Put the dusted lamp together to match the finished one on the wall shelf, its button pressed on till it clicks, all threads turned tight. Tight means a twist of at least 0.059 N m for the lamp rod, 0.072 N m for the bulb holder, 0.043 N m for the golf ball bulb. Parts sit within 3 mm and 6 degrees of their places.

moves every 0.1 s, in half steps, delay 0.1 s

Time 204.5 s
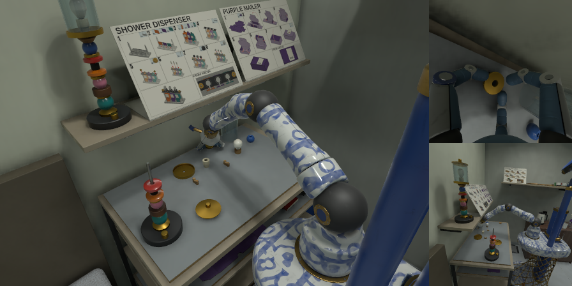C533 R485677526490577563580468552036t500470632i516510629m477517632e531585430

R501476478500496500500
R495464454503486501500
R489458432503476501500
R483452410501466502500
R480446398501462502500
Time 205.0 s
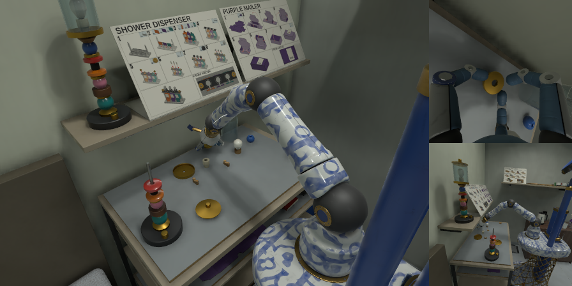C533 R483669514480575563572468561036t500469633i516510629m477517632e530573423

R478442394500460500500
R475442393497460499500m504491496
R476444395497462499500
R476444395497462499500
R472444393497460499500
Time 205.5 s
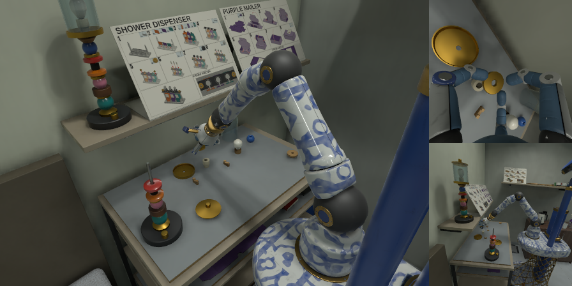C533 R475652486459575551545468583037t500469633i516510629m476516632e537552407

R475440398499460498500
R474440396499460498500
R472440396497460499500
R472438400497458499500e588512522
R473436402497458502500e580520528
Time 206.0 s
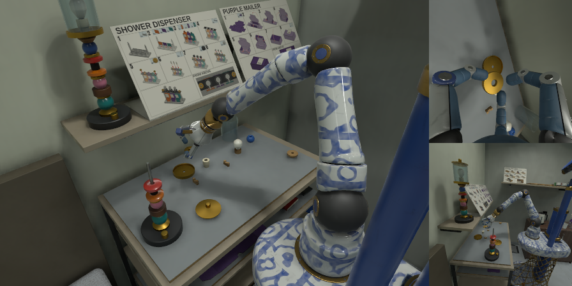C533 R468636457444576533512468594037t500468633i516510629m476516632e563545406

R472432404497460502500e565526531
R470430404497460499500e550532535
R468428405497458499500e533534536
R467428408497458502500e515532536
R466428409497460502500e497530534
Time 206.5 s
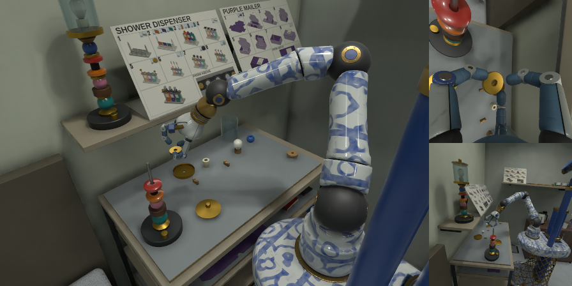C533 R460618429437577510476469592037t500469633i516510629m476516632e578550412

R464432410497462499500e480524533
R467442419497466499500m505491495
R472456435497474499500
R482480459498482501500
R489500478498490501500
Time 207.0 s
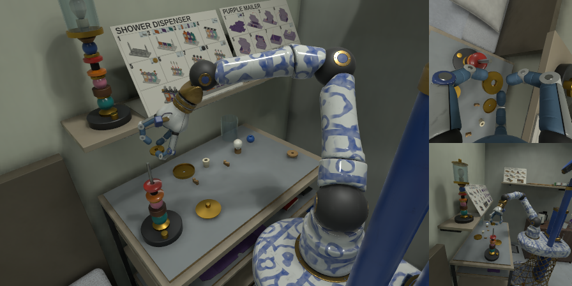C533 R451603408437577490450470581037t500468633i516510629m476515632e573555418

R495504491
hold
hold
hold
R495498491498500504500
R486500481497500507500
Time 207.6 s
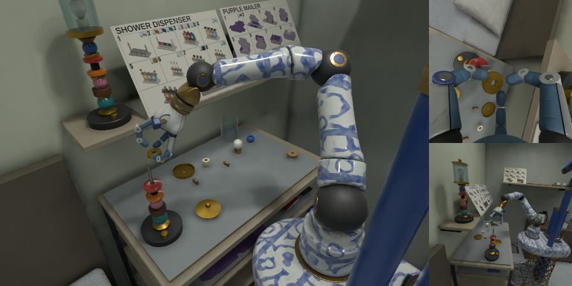C533 R450604406437577488448470580037t500468633i516510629m476515632e571556419

R484502477497500507500
R484504477497500507500
R491510485497500507500m505491496
R497516495
R501518502
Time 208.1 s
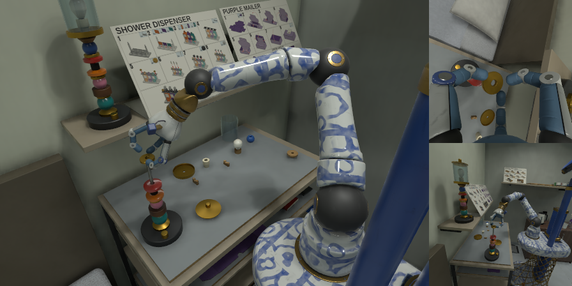C533 R446605400433573485450470581037t500468633i516510629m476515632e569555418

R500520500501500497500
R500526500502500492500e486504504
R497532499503500486500
R496538500504500476500
R496542498506500468500
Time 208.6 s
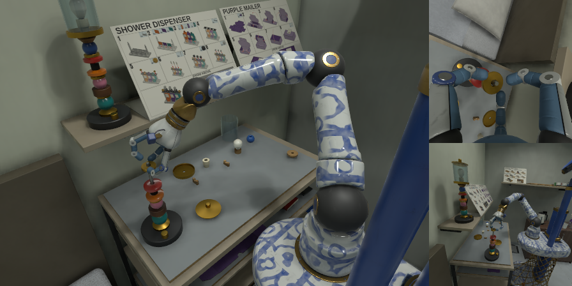C533 R446612401437576486448472581037t500468633i516510629m475515632e566556419

R496542498507500465500
R497540499506500468500
R497536499506500475500
R497528499504500484500t500505498m504494497
R500514500502500492500t500502499m501498499
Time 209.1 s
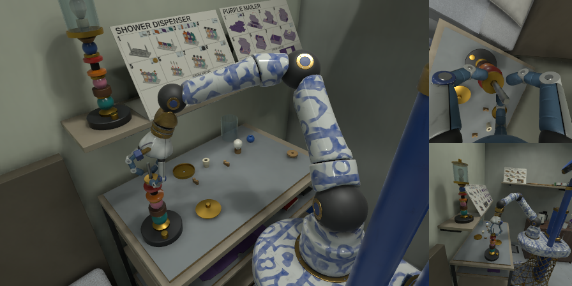C533 R446624401461592490441483579037t500468633i516510629m475515632e550555416

Rt500499501m499500500
R502498499i501501500m499501500
Rt500498503i502501500m498501500
Rt500495506i512507507m494504506
Rt500496505i513507509m494503506
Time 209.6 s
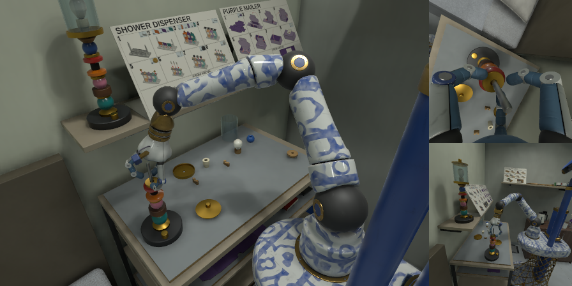C533 R446626400464593491440485579039t500467635i517510629m474515632e548555416

Rt500499500i511506507
Rt500500499i506503503
hold
Rt500500499
hold
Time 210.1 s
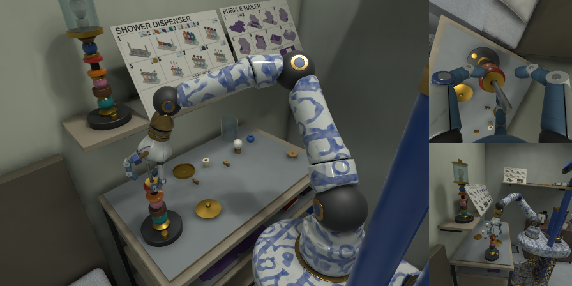C533 R446626400464593491440485579056t500464638i531518638m468519638e548555416

Rt500499500
R500498500t500499501
Rt500500501
R500496500
hold
hold
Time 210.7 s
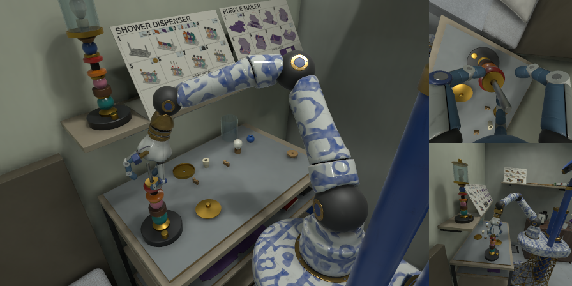C533 R446626400464593491440485579057t500463638i531518638m468519638e548555416

hold
R489490497t500503497i499500499m501499499
R475478497t500503499i497498499m504498499
R459462494t500501499i499499498m502499498e464508494
R454452493i499499500m501499500e459508490
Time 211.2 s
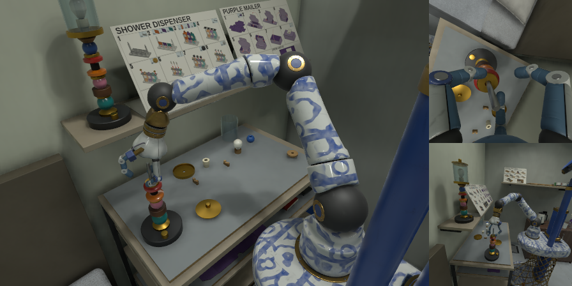C533 R442622400465593491440485579052t500466637i530517637m470517637e546555415

R472458496500504500500t500502500i496498499m504498499e476500487
R500474500500508500500t500500499i501501500m499500500e500490488
R538494512499514498500t500501499i498499498m502499498e536480494
R567514525499520498500t500499499i502501498m498501498e563474497
R586526546499524498500t500501499i499500499m500500499e581474498
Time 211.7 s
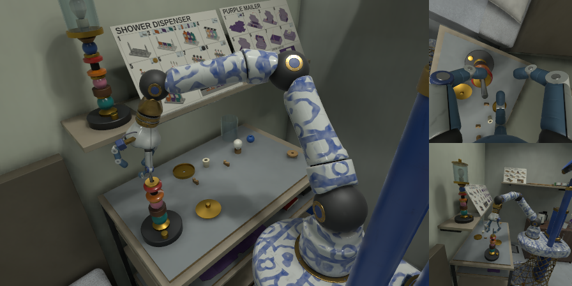C533 R442616401465593493447486584049t500467636i528516635m472516636e543554413

R595530564498526497500t500500499i502501499m498501499e588480498
R592532578498526497500i501501500e583488499
R583532587499524498500e574498502
R578530593500524500500e566502504
R574530598500524500500e557506505
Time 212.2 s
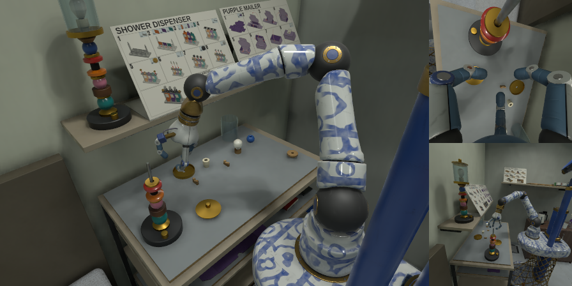C533 R466624421465594501468487594051t500467635i529517635m471517634e566550412

R570532600502524499500e550510505
R570532600502524499500e544512506
R570532600503526501500e541512506
R570532600503526501500e536514509
R569534598503524501500e531518509
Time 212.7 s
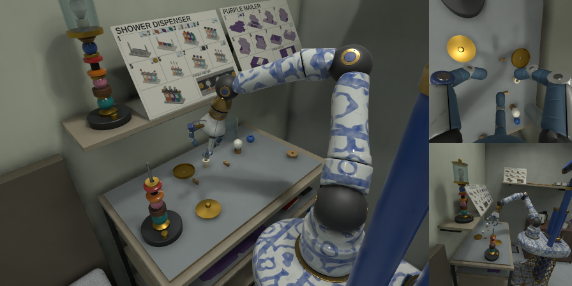C533 R486633449465593510492486599051t500467635i529517635m470517634e581553414

R569534598503524501500e528520511
R571532597503524501500e527522514
R571530597503524501500e524524516
R572530596504522500500e522526517
R572530596504522500500e520530518
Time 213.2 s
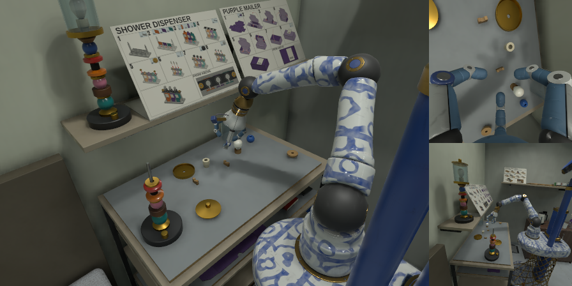C533 R506642476467593518514486598052t500467635i529517635m470517634e589560418

R572530596503522501500e517534520
R572530599503522501500e513538525
R570532600504522500500e508540528
R566534601504524500500e500544531
R558540600504530500500e487546533
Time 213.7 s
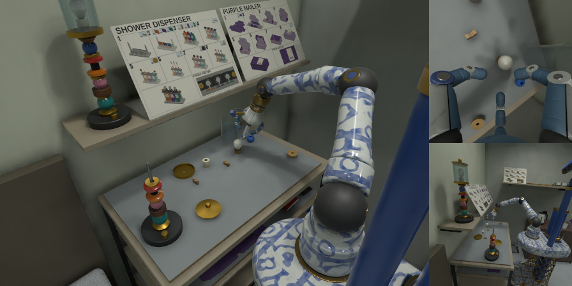C533 R527651504471592526534484593052t500467635i529517635m470517634e594570425

R547546600506532499500e472546535
R530550592508534498500e459544537
R513548579508532498500e452542534
R499538557506522499500e460538527
R492526533503510498500
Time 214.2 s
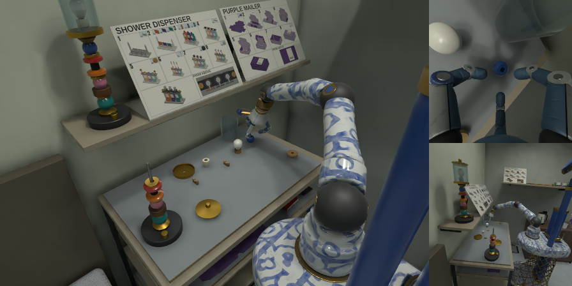C533 R537664528481591536559481579052t500467635i529517635m470517634e586584435

R492514514503504498500
hold
hold
hold
hold
hold
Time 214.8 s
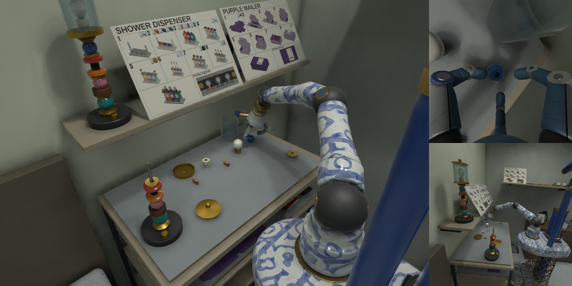C533 R536667531483591538561479577052t500467635i529517635m470517634e583588438

hold
R498498501
hold
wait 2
R495506508
R493516516
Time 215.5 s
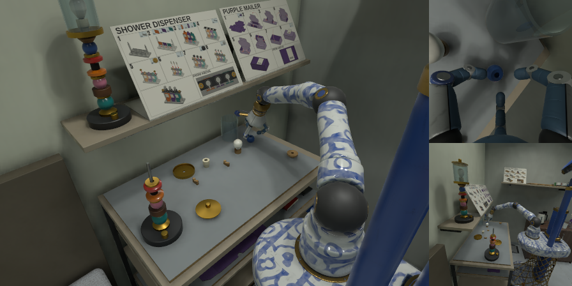C533 R535667532483591538561479577052t500467635i529517635m470517634e582588438

R493526519
R493530516
R495530508
R498524501
R500514500
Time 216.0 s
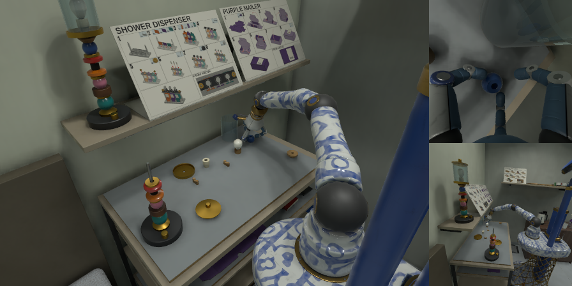C533 R534674535483591538561479577052t500467635i529517635m470517634e578595441

hold
hold
Rt500503498i498498498m503498498
Rt500505498i496497498m505497498
hold
Ri497498500m504498500
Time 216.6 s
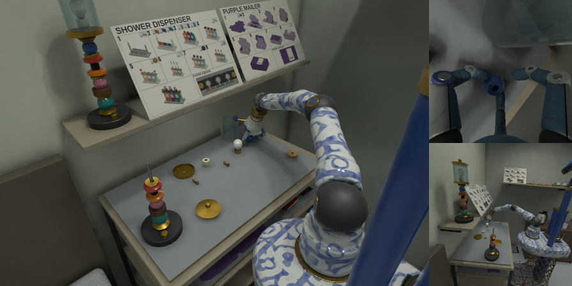C533 R534675535483591538561479577045t500470633i527515633m474515633e578596441

Rt500496501i495497500m501500500
hold
Rt500499500i498499498m503498498
Rt500505498i496498497m507495497
Rt500507496i494497496m509494496
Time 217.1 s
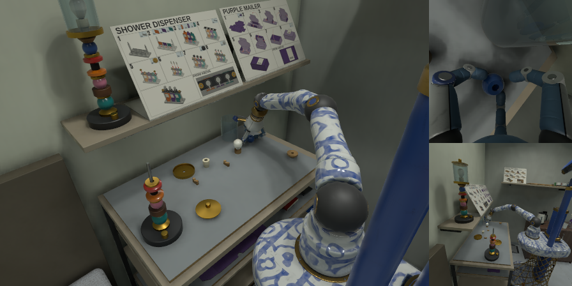C533 R534675535483591538561479577041t500468633i522512632m476514632e578596441

Rt500506497
Rt500506497
Ri499499500m505492497
hold
hold
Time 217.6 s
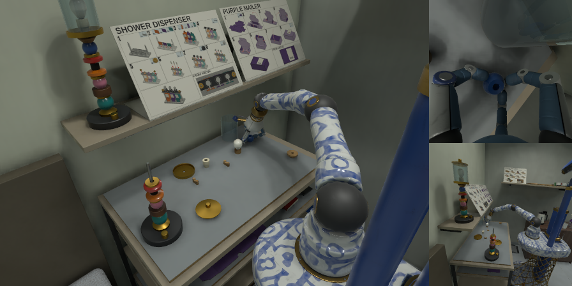C533 R534676535483591538561479577034t500469633i516509629m479516632e578596441

hold
hold
R504484495
R508468486500498500500m504491496
R510448466499492503500
R510434447496488505500e554444470
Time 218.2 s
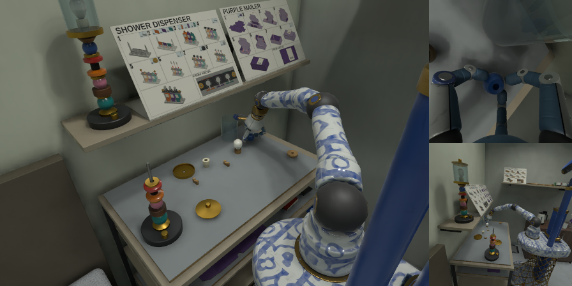C533 R535672534483591538560479577034t500469633i516509629m479516633e580592440

R499424426496488505500e554430458
R481424411498488504500e542420449
R464432402498492504500
R450440399
R443446399
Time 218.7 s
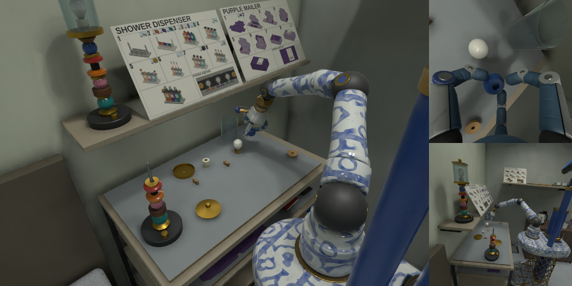C533 R531653513476590536553482582035t500469633i516509629m479515633e591572427

R436450398e482432448
R434452399t500506498m504491495
R435454401497500502500
R433454401498502501500e466446444
R431452402498502501500
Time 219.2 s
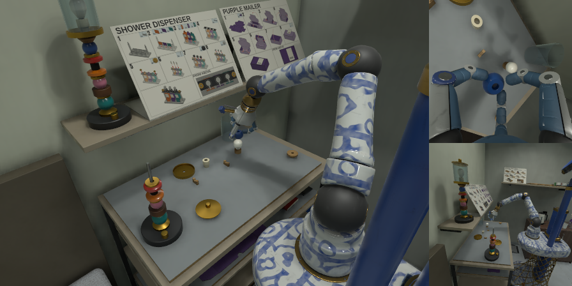C533 R514639486475590536554482582035t500469633i516509629m478514632e584552411

R432452403
R433452401
R433452401498502501500e465466442
R431452402
R429452403497502499500
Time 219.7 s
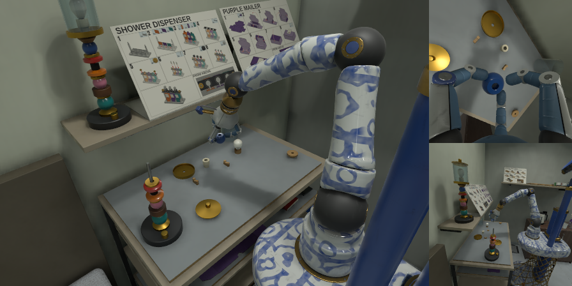C533 R496627459475590536556482581035t500468633i516509629m478514632e574539394

R428454401497502499500e463480447
R429454403498502501500e468486454
R429452403498504501500e466490460
R428454401e466494471
R429456403497502499500e468500489
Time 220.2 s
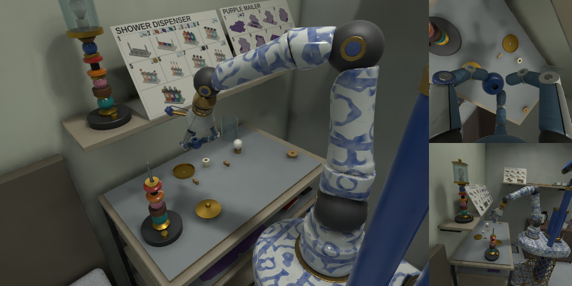C533 R477614432477590536558483580035t500468633i516509629m478514632e563534379

R430456404497504499500m504491496e465504507
R432458408498504501500e461508521
R440464420
R451472434498502501500
R469490456
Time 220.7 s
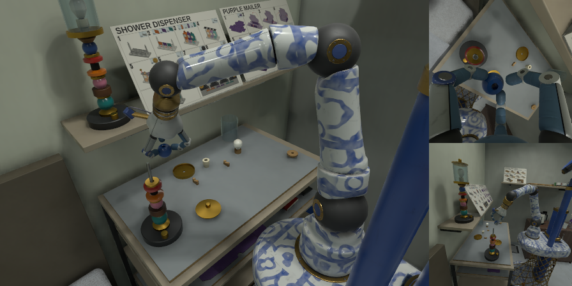C533 R458602407478591536560483578035t500468633i516509629m477514632e553535380

R484506477
R495508491500500500500
R499502498
hold
hold
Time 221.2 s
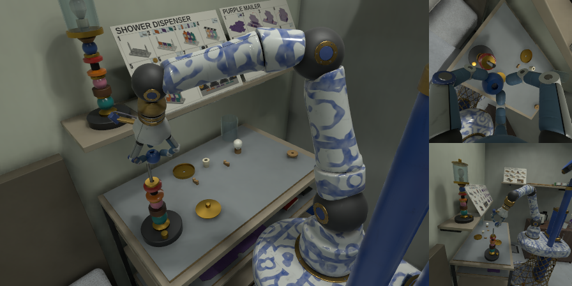C533 R454602400479591536561483578035t500468634i516509629m477514632e548536382

hold
hold
hold
R501500502
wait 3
R490502506
R481504514501500502500
R475506517502500503500
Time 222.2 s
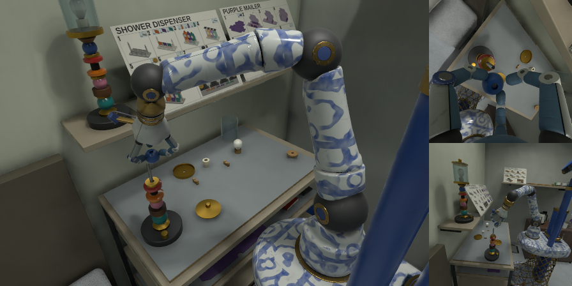C533 R452603401478591536561484578035t500468633i516509629m477514632e547537383

R477508516
R485514509
R495518503
R502516499e501502506
R502516499e501504509
